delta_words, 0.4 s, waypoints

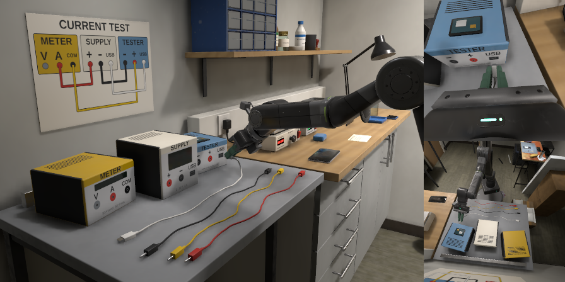R 55 317 1119, -55 66 52, 69 0 73, 11. Camera 369, 0 24 97, 100 2 0

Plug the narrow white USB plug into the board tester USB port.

R left 8 away 6 close 10
